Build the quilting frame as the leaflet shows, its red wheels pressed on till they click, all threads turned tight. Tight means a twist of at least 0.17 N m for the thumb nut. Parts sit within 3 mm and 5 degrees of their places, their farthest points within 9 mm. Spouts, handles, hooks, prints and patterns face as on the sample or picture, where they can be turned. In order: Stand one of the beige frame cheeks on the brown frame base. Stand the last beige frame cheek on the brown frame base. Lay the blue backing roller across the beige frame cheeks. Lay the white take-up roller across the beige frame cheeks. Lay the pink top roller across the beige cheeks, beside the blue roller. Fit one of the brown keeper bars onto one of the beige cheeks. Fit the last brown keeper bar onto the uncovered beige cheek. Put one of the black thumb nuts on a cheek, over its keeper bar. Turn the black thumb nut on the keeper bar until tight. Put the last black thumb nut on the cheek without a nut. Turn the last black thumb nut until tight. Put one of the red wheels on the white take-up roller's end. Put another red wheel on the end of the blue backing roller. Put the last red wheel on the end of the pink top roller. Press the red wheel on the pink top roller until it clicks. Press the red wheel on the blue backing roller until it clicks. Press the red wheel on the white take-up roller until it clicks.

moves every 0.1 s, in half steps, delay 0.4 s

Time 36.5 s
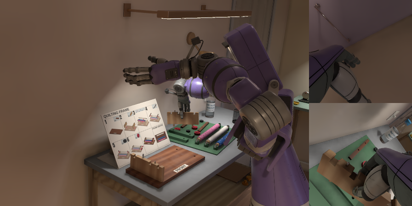C518 R550668719510597477523520595012t516533624i521560626m504560625r487558621e604616665 L491556520424500565562472573096t515512623i521394624m504394625r487393622e571567442

R497490454476450502500
R496492450476446502500
R498494450478446504500
R496496450479448506500e518498505
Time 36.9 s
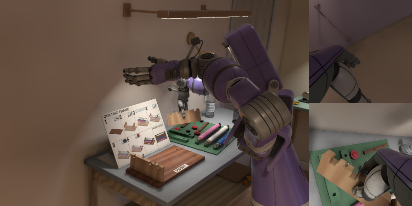C518 R549664709522591465488539592012t516533624i521560626m504560625r487559622e608615667 L491556520424500565562472573096t515512623i521394624m504394625r487393622e571567442

R498496448479446508500
R498498448481446511500
R498500448483446511500
R498502450485448513500
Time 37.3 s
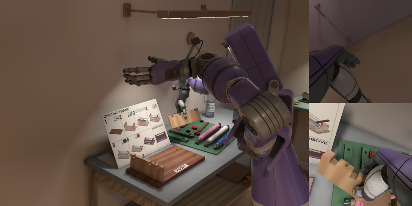C518 R549663699535585461455551573012t516533624i521560626m504560625r487559622e611616668 L491556520424501565562472573096t515512623i521394624m504394625r487393622e571568442

R498502448485448515500
R498504446485446515500
R498504448487448517500t498517494m501496499
R500506448489448519500
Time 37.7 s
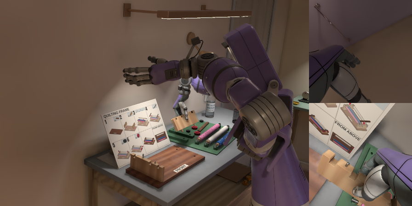C518 R549662688543584466429555544012t516533624i521560626m504560625r487559622e615617669 L491556520424500565562472573096t515512623i521394624m504394625r487393622e571568442

R502508448490448521500
R502510448492448521500
R500512448494448524500e522504502
R502514450494448526500
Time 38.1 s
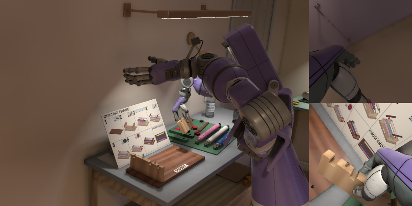C518 R549664678544586475412548508012t516533624i521560626m504560626r487559622e620619669 L491556520424501565562472573096t515512623i521394624m504394625r487393622e571568442

R502516452494450526500
R504520452496450526500
R503524454496450528500
R503528458498450530500
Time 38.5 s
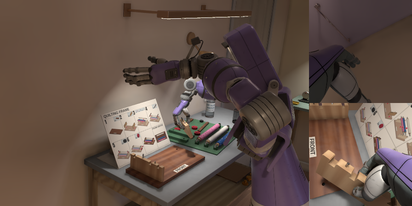C518 R549666667537592487410533473012t515533624i521560626m505560626r487559622e624621669 L491556520424501565562472573096t515512623i521394624m504394625r487393622e571568442

R503534466500452532500
R504538472500456530500
R505532482498466524500
R505524492499474518500
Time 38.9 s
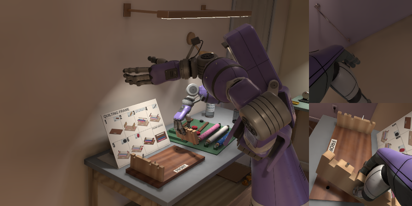C518 R549671658522597495421515441012t515533624i521560626m505560626r487559622e629624669 L491556520424501565562472573096t515512623i521394624m504394625r487393622e571568442

R502512498
hold
R498498500500500500500
hold
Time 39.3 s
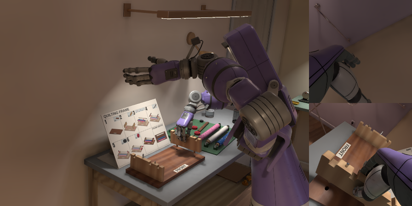C518 R549678653503600498439501421012t515533624i521560626m505560626r487559622e632626669 L491556520424501565562472573096t515512623i521394624m504394625r487393622e571568442

R500500500
R506502506500502502500
R509504513500504502500
R509504515500504502500
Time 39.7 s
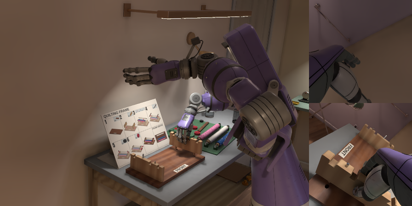C518 R549679653501600498442499419012t515533624i521560626m505560626r487559622e632627668 L491556520424500565562472573096t515512623i521394624m504394625r487393622e571568442

R507506513500504502500
R504506506
R502504502
R500504500
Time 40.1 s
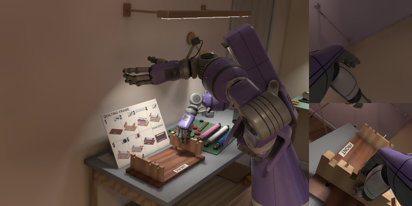C518 R550680655500600498441499420012t515533624i521560626m505560626r487559622e634626668 L491556520424501565562472573096t515512623i521394624m504394625r487393622e571568442

R500506500
R500508500
R500510500
R500512500
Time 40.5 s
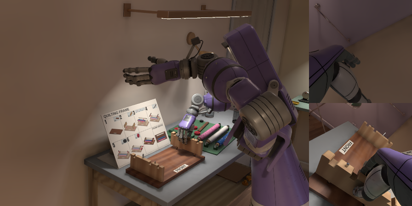C518 R550681656499600498440498420012t515533624i521560626m505560626r487559622e635627668 L491556520424501565562472573096t515512623i521394624m504394625r487393622e571568442

R500514500
hold
Rt500517495r501496498
hold
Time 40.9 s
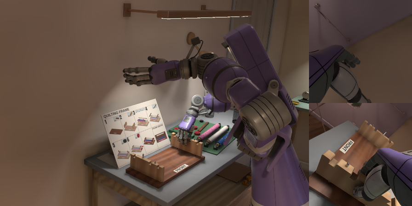C518 R550683656499600498440498420012t515533624i521560626m505560626r487559622e635627668 L491556520424500565562472573096t515512623i521394624m504394625r487393622e571568442

hold
R500500500500500500500r500498499
hold
hold
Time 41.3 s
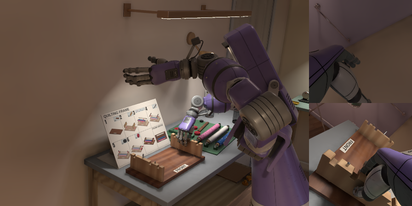C518 R550683656499600498440498420012t515532624i521560626m505560626r488559621e634627668 L491556520424501565562472573096t515512623i521394624m504394625r487393622e571568442

hold
R500498500
hold
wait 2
R500500500t500513496i499492497m500497498r500498499
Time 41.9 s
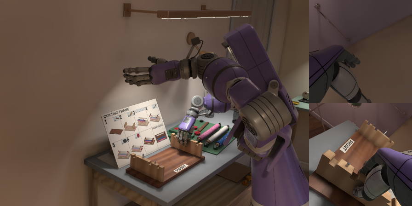C518 R550683656499600498440498420013t515532625i521560626m505560626r487559621e635627668 L491556520424500565562472573096t515512623i521394624m504394625r487393622e571568442

Rt500504499i500498499m500499499r500499500
Rt500499500i500501500m500501500r500501500
Rt500499500i500501500m500501500r500502500
Rt500498500i500502500m500502500r500502500
Rt500498500i500502500m500503500r500503500
Rt500498500i500502500
Rt500499500i500502500m500502500
R500496500t500499500i500503500m500502500r500503500
R500476500t500498500i500504500m500504500r500505500
R500456500
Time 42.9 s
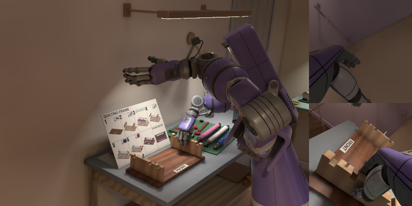C518 R550683656499600498440498420020t515528625i521563626m505564626r487563621e635627668 L491556520424501565562472573096t515512623i521394624m504394625r487393622e571568442

R498446498m499502500
R492452493502500500500
R481468483502506498500
R474488474502510498500
R479498480502506498500
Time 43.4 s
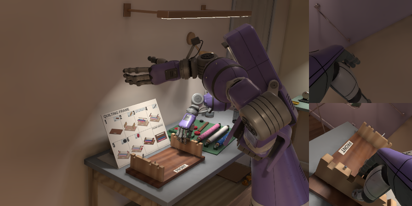C518 R550677656499600498440498420026t515527625i521567626m505567626r487568621e635625669 L491556520424500565562472573096t515512623i521394624m504394625r487393622e571568442

R490500493
hold
hold
hold
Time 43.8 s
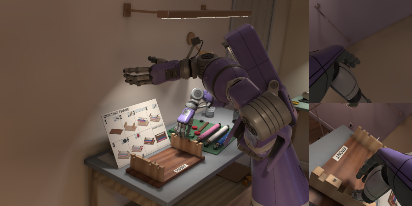C518 R546672652500600500436500423026t515527625i521568626m504568626r487568621e632625669 L491556520424501565562472573096t515512623i521394624m504394625r487393622e571568442

hold
R502506500500502500500
R502512502
R502516502
R502516500
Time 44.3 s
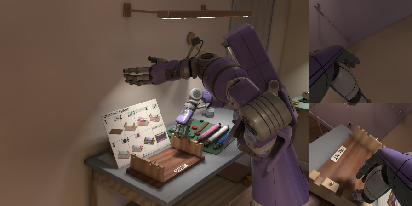C518 R546672652500600500436500423026t515527625i521568626m504568626r487568621e632625669 L491556520424501565562472573096t515512623i521394624m504394625r487393622e571568442

R504522500
R504528500
R502530502t500498500
R502534502t500496500
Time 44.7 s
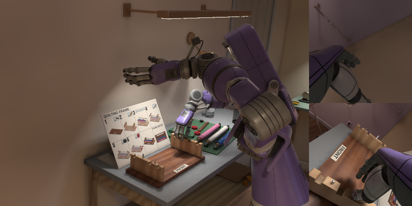C518 R546674652499600500435500424025t515527625i521568626m504568626r487568621e632626669 L491556519424500565562472573096t515512623i521394624m504394625r487393622e571568442

R502528502t500495501
R502530500t499494501
R502530500
Rt499493502
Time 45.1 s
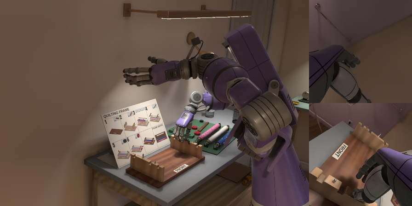C518 R546676652500600501435500424023t516530623i521568626m504568626r487568621e632626668 L491556519424501565562472573096t515512623i521394624m504394625r487393622e571568442

Rt499493503
Rt498492503
Rt498491503
R504534502
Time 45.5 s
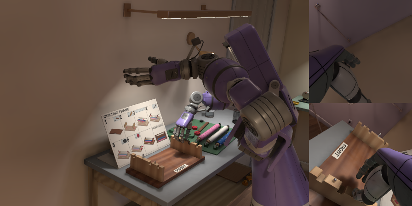C518 R546677652500600501435501424023t516529622i521568626m504568626r487568621e632627668 L491556519424501565562472573096t515512623i521394624m504394625r487393622e571568442

R506538504t498491503
hold
hold
Rt498491502
hold
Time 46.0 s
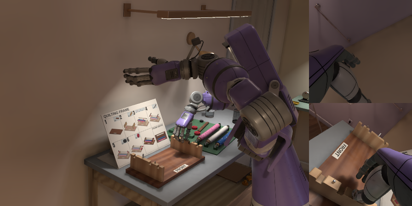C518 R546676652500600502435501424026t516527624i521568626m504568626r487568621e632627668 L491556519424500565562472573096t515512623i521394624m504394625r487393622e571568442

R502536502t498490502
R500520500
R498500498
R498478500t498491502
R500458502t498494501
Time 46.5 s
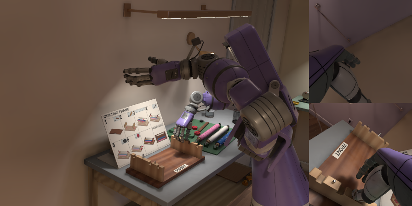C518 R547676652500600502435502424025t515527624i521568626m504568626r487568621e632627668 L491556519424500565562472573096t515512623i521394624m504394625r487393622e571568442

R502462500t500504499
Rt501508498
hold
R498502500t501503499
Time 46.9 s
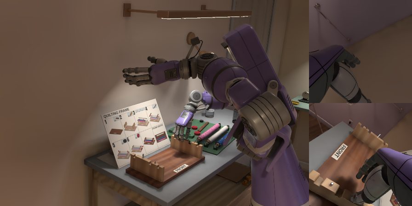C518 R546672652500600501436501424035t513518627i521568626m504568626r487568621e632626669 L491556520424500565562472573096t515512623i521394624m504394625r487393622e571568442

hold
hold
Re496520496
Re494536494
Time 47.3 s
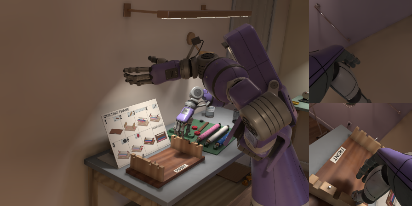C518 R546670652500600500436500424027t515526625i521568626m504568626r487568621e633625669 L491556520424500565562472573096t515512623i521394624m504394625r487393622e571568442

Re493542491
Re493540491
Re491542489
Re487546485
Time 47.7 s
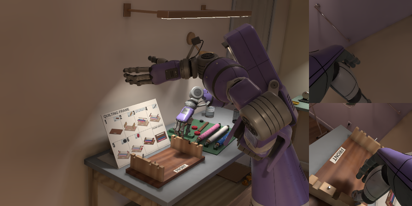C518 R546670652500600500436500424027t515526624i521568626m504568626r487568621e632629668 L491556519424500565562472573096t515512623i521394624m504394625r487393622e571568442

Re485548483
Re481550481
Re483542485
hold
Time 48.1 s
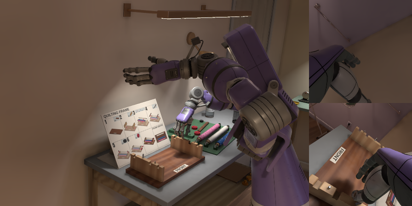C518 R546670652500600500436500424027t515526624i521568626m504568626r487568621e630637666 L491556520424500565562472573096t515512623i521394624m504394625r487393622e571568442

R500500500
hold
hold
R507482515500508502500
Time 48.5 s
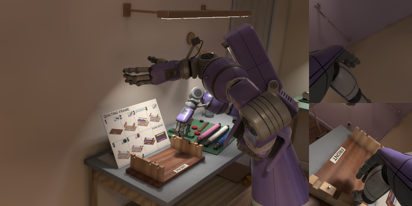C518 R546670652500600500436500424027t515526624i521568626m504568626r487568621e628645663 L491556520424501565562472573096t515512623i521394624m504394625r487393622e571568442

R516466533500518504500t500494500i500506500m500506500r500506500
R533470565497532508500
R547488592497542510500
R556502604499546512500
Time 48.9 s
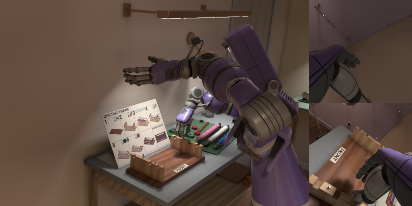C518 R547669653499600500434500425027t515526624i521568626m504568626r487568621e629644663 L491556520424500565562472573096t515512623i521394624m504394625r487393622e571568442

R559506601499546512500e595462491
R558510589499544512500e578492480
R560514581499544510500e560524470
R566518579499544510500
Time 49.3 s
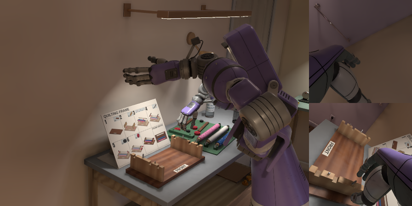C518 R555665670493600500417494445038t515520624i521573626m504573626r487574621e644637664 L491556520424500565562472573096t515512623i521394624m504394625r487393622e571568442

R580520580499546512500
R594524579499550512500
R605530572497552512500
R610532560497554512500
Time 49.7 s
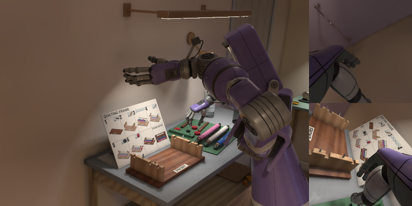C518 R567667687484599502405486473038t515520624i521574626m504574626r487574621e658639659 L491556520424500565562472573096t515512623i521394624m504394625r487393622e571568442

R613534549497552512500
R615536539499552512500
R620542529499552512500
R609544518499548512500
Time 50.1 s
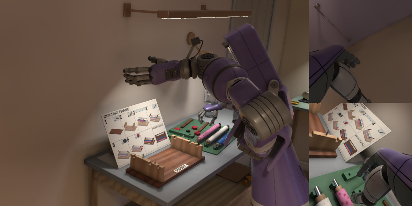C518 R587672702477597508403476509038t515520624i521574626m504574626r487574621e668652647 L491556520424500565562472573096t515512623i521394624m504394625r487393622e571568442

R581540510497538508500
R546530505498524504500
R520518501500512502500
R504508500
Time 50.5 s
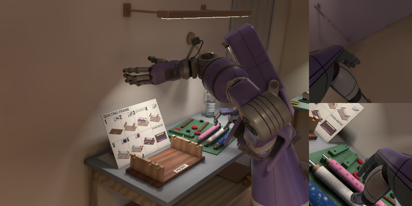C518 R610679709472595516415468542038t515520624i521574626m504574626r487574621e675663630 L491556520424500565562472573096t515512623i521394624m504394625r487393622e571568442

hold
hold
R498518500
R498534500
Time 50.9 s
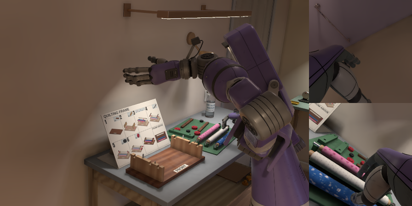C518 R617683710472594519421466551038t515520624i521574626m504574626r487574621e676666624 L491556520424501565562472573096t515512623i521394624m504394625r487393622e571568442

R498544500
R498542500
R500536500
R500526500
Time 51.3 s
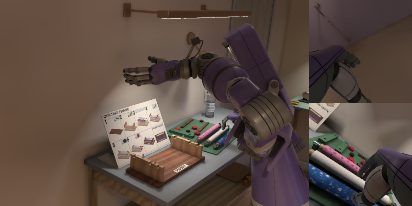C518 R616687710472594519421466551038t515520624i521574626m504574626r487574621e675666624 L491556520424501565562472573096t515512623i521394624m504394625r487393622e571567442

R500516500
hold
hold
Rt500504500i500496500m500496500r500498500
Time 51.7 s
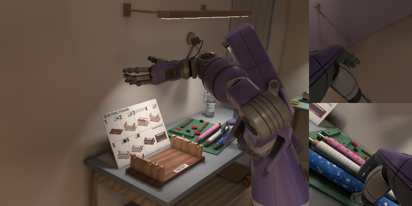C518 R616694710472594519421466551038t515520624i521574626m504574626r487574621e674669622 L491556520424501565562472573096t515512623i521394624m504394625r487393622e571567442

Rt500507500i500493500m500494500r500496500
Rm500494500r500496500
Rt500505500i500493500m500494500r500496500
Rt500501499i500497499m500498499r500495500
Rt501507498i499495498m500498498r500492500
